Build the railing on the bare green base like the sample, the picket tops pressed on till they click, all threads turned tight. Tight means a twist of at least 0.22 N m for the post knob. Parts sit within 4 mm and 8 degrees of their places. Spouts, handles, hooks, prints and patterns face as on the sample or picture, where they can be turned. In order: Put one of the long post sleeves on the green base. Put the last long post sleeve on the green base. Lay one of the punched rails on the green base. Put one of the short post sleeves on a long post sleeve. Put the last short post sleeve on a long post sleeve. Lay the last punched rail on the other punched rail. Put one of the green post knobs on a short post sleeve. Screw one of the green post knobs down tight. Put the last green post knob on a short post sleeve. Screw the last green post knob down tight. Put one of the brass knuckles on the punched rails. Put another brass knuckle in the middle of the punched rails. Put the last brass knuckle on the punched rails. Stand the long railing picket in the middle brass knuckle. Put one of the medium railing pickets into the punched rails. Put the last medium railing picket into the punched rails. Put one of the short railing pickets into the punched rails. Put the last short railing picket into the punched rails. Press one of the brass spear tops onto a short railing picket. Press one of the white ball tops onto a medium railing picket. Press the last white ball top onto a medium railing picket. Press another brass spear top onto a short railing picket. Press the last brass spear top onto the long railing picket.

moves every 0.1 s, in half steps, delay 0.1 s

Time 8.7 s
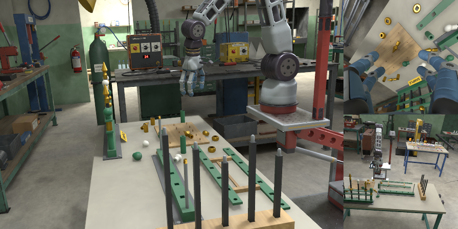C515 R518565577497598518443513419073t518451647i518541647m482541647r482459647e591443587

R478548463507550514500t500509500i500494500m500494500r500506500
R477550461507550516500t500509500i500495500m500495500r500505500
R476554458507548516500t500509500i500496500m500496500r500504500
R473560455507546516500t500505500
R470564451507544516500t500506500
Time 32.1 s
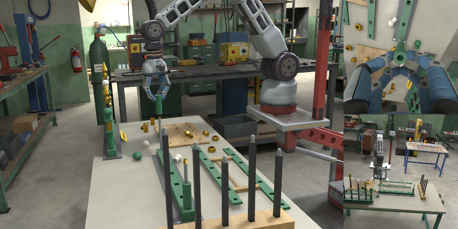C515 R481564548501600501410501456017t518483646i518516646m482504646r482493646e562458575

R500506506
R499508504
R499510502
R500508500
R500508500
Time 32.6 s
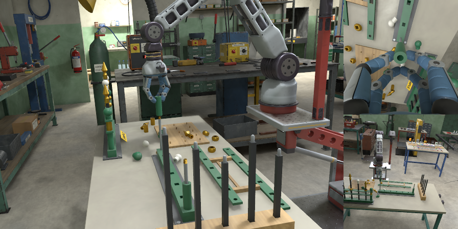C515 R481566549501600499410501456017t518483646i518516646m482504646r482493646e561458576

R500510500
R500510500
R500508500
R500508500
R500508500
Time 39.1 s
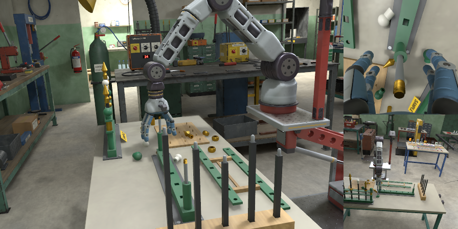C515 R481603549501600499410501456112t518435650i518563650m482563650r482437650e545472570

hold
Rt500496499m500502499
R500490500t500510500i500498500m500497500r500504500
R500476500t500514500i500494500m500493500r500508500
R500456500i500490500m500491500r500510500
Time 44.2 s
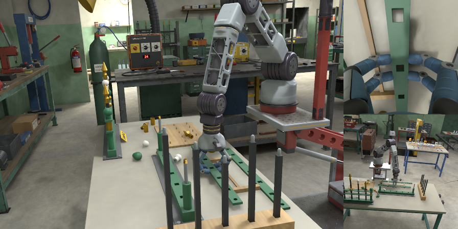C515 R529626505499600500402499482023t518479629i518519629m482519629r482480629e561478536

Rt500520488i500469478m500470479
Rr500531479
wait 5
R500496500
hold
hold
R500480500
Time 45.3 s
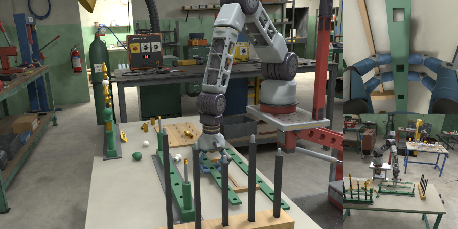C515 R529626505499600500402499481022t519480629i518519629m482519629r482480629e561479536

R498460499
R489438496
R478422491
R461416484
R445422480
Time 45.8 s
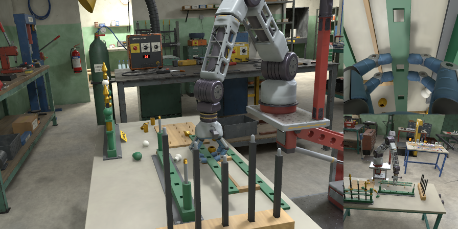C515 R525613503499600500402499481023t520480630i518519629m482519629r482480629e565472540

R438428477501500498500
R439428475
R439428475
R439428475499500497500
R439428475
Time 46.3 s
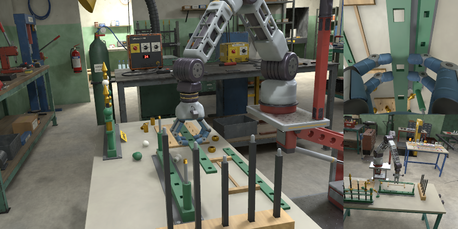C515 R509594497500600500402500481023t520480630i518519629m482519629r482480629e564469545

R438430477t499520486m501470479
R440434478
R448446479
R468480487
R487512495
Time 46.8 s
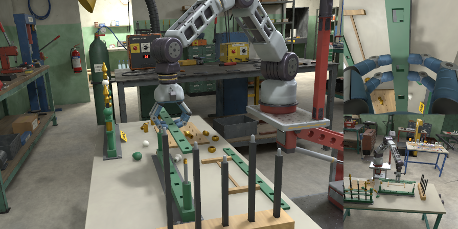C515 R494579491501600500402501481023t518480629i518519629m482519629r482480629e560472545

R496516499
hold
hold
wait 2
R502496501501500498500
R500500500500500496500
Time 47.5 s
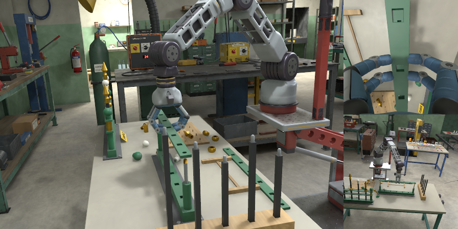C515 R493582491501600500402501481023t518480629i518518629m482519629r482480629e558474544

R500502500498500495500
R499504502
R500504500
R500506500
R503504499
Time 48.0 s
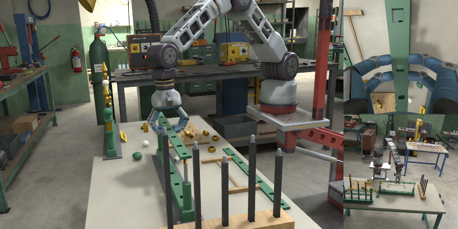C515 R493584491504600499402503481023t518480629i518518629m482519629r482480629e557476544

R502506501
R500504500
hold
hold
hold
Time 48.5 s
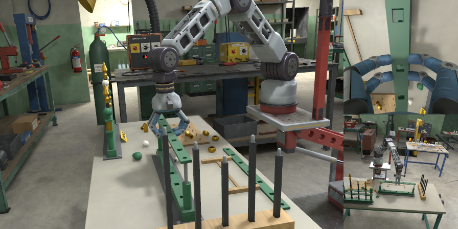C515 R493586491504600499402503481023t518480629i518518629m482519629r482480629e556477544

R500496500501500498500
R502502501
R502514501501500498500
R500520500
R498514499
Rm500470480
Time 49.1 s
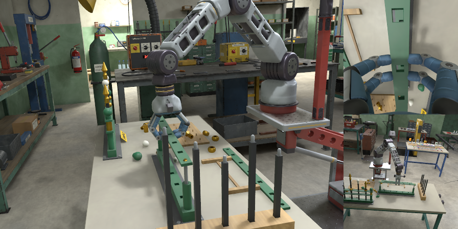C515 R493589491505600500402505482023t518480629i518518629m482519628r482480629e555478543

hold
hold
R500520500
R500546500
R500554500
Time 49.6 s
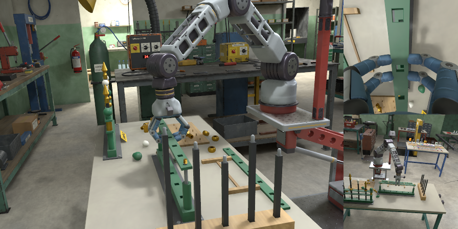C515 R493592491505600500402505482023t518480629i518518629m482519629r482480629e554480542

R500538500498500499500
R500520500
hold
R500494500500500500500
hold
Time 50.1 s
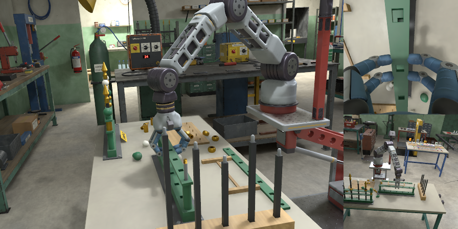C515 R493602491505600499402505482023t518480629i518518629m482519629r482480629e551484540

R502500501t500518489i500473483m500473484r500528483
Rt500512498i500476491m500476493r500525492
Rt500492513i500500513m500501514r500501513
Rt500466519i500534521m500534521r500468520
R502506501t500454513i500550514m500550514r500454513
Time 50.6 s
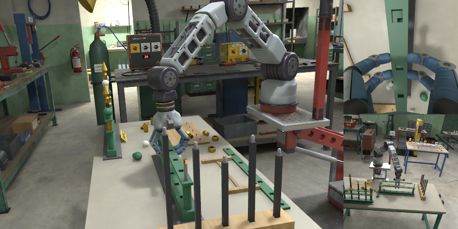C515 R493601491505600499402505482028t518475638i518519637m482519638r482477638e552484540

Rt500461505i500550504m500550504r500453504
hold
Rt500490498
hold
R500496500t500502499i500499499m500499499r500500499
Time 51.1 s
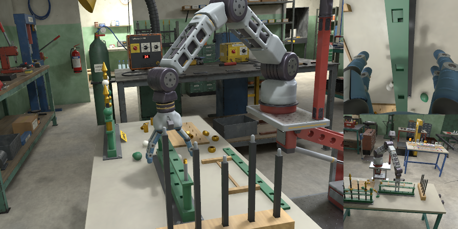C515 R493602491505600499402505482126t519428647i518573647m482574647r482427647e551484540

R499476502t500509500i500495500m500495500r500504500
R498456510500502500500t500512500i500492500m500492500r500508500
R495458550500506500500t500510500i500490500m500490500r500510500
R489478592502510501500t500507500i500489500m500490500r500510500
R483494618502514501500t500505499i500489499m500489499r500510499
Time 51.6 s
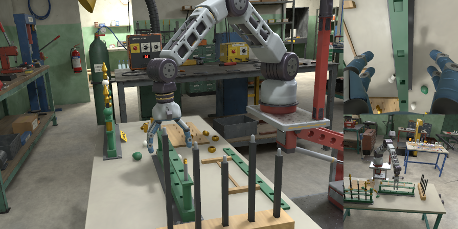C515 R492595498505600499401505485106t519440647i518563647m482564647r482437647e553479544

R482502624502518501500t500503499i500489499m500489499r500510499
R484506627502524501500t500504500i500489500m500489500r500510500
R484506625502526501500t500505500i500489500m500490500r500510500
R484508625502528501500t500507500i500489500m500489500r500511500
R484506625502528501500t500508500i500488500m500488500r500512500
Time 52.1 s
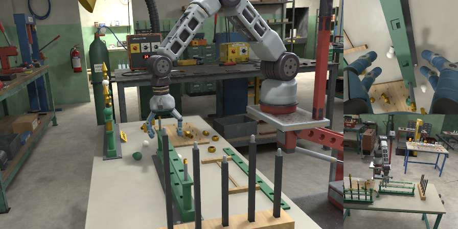C515 R488595532504600499400504505083t519448647i518546646m482548647r482452647e552470561

R484506625502530501500t500508500i500488500m500488500r500512500
R484506625502532501500t500508500i500488500m500488500r500512500
R482508624504534501500t500508500i500490500m500489500r500512500
R482508624504536501500t500508500i500495500m500495500r500505500
R484506625502536501500t500509500i500496500m500495500r500505500
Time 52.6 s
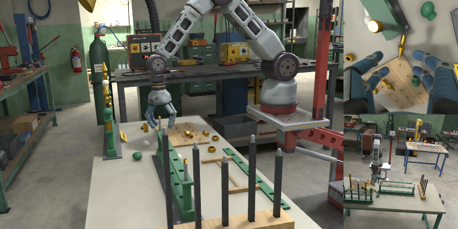C515 R484597566503600500406503534054t519460647i518530646m482531647r482469647e549467578

R484506625502534501500t500510500r500503500
R482506624502534501500t500504500i500493499m500493499r500507499
R482506624504534501500t500516496i500475492m500475492r500526492
R484506625504534501500t500502500i500501500m500501500r500501500
R484506625502534501500t500501500m500506501r500494501
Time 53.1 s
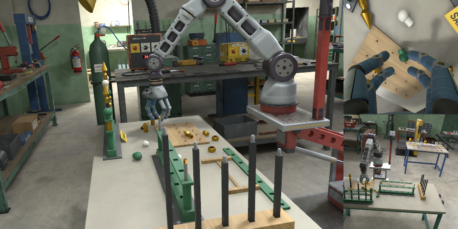C515 R480599600502600500422502563024t519475645i518516643m482516643r482484644e546467595

R482506626501532503500t500496502i500513504
R482506624501530503500
R482506624502526501500m500502501
R482506624502524501500
R482508624502522501500
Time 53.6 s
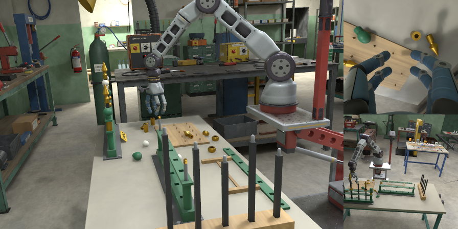C515 R476601634502600500443501582038t519473647i518527647m482527646r482473646e543472613

R483506623502520501500
R484510614502516501500
R487516598501512503500
R491530559
R497536525502502501500
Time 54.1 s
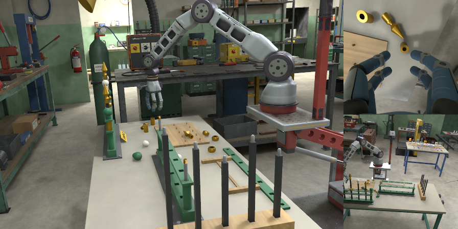C515 R472604664500600500456500590038t519473647i518527647m482527647r482473646e541482630

R500526504
R500510500
R500500500500500500500
R500500500
R500502500
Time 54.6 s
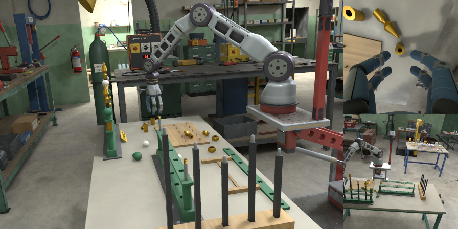C515 R472609665501600500456500590038t519473647i518527647m482527647r482473646e539485632

R500516500
R504530501498500499500
R504538501
R502540501
R500536500
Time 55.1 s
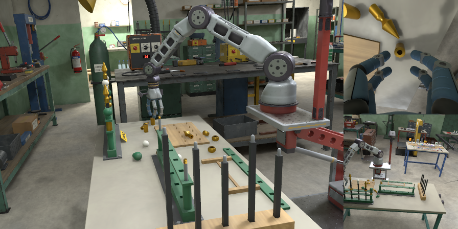C515 R473615666501600500456501590038t519473647i518527647m482527647r482473646e537489634

R500530500
R500518500
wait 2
Rt500502500i500498500m500498500r500501500
Rt500505500i500495500m500495500r500504501
Rt500505500i500495500m500495500r500504500
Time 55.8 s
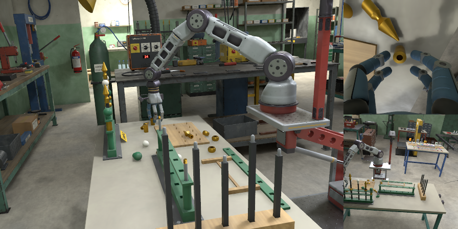C515 R473620666501600500456501590037t519473647i518527647m482527647r482473646e535492635

Rt500505500i500495500m500495500r500505500
Rt500505500i500495500m500494500r500505500
Rt500505500i500495500m500495500r500505500
Rt500505500i500495500m500494500r500505500
Rt500505500i500495500m500494500r500505500
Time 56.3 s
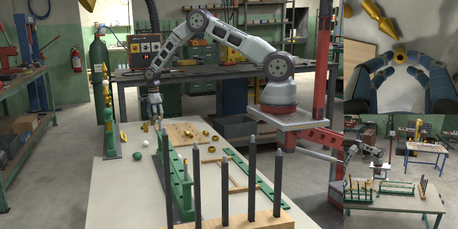C515 R473620666501600500456501590022t519481647i518519647m482519647r482479647e535492634

Rt500500499i500499500m500494500r500505500
Rm500494500r500505500
Ri500500499m500494500r500505500
Rm500494500r500505500
Rt500499500m500494499r500505500
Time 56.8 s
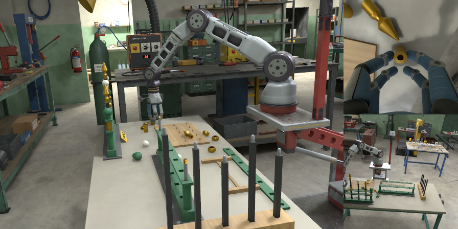C515 R473620666501600500456501590021t519481646i518519647m482511647r482486647e535492635

Rm500495500r500505500
Rm500496500r500505500
Rr500505500
Rt500504499i500494498m500494497r500506497
Rt500510497i500485495m500485492r500514493
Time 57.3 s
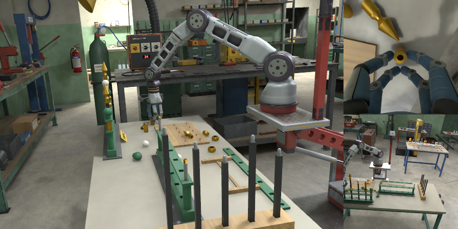C515 R473620666501600500456501590022t519480646i518519647m482506647r482492647e535492635

Rt500502500i500501500m500498499r500504499
Rt500504499i500494499m500492497r500509497
Rt500510497i500486495m500483492r500517492
Rt500515494i500477490m500476486r500524486
hold
